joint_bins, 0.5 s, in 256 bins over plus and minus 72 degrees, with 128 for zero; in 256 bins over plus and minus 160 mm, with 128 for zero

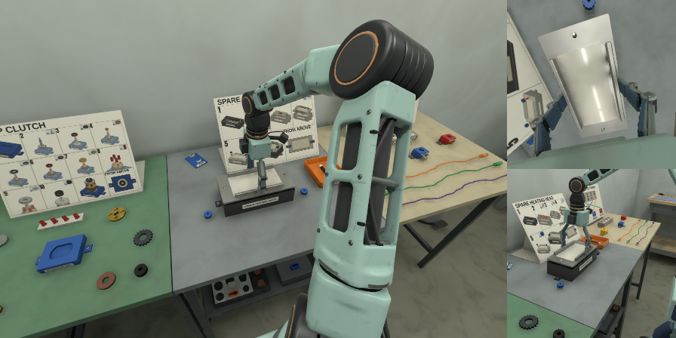R joints 37 39 41 97 -29 55 -76, 541 -68 92, 0 1 -100, -100 1 0, 111. Torso joints 357. Base. Camera 0 110 650, 71 -22 -67, -30 -95 0

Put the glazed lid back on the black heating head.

127 130 127 128 127 126 129 188 128 128 128 128
